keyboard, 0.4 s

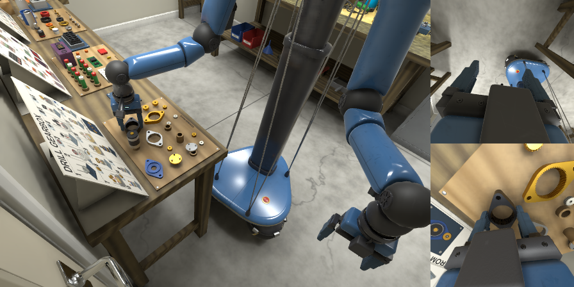R -269 651 645, 0 100 -1, 96 0 28, 57. L 345 560 183, 0 100 0, -79 0 61, 94. Base. Camera 1484, 6 75 66, 100 -7 0

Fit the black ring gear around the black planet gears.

R> a7 r41 w16 q2 x13
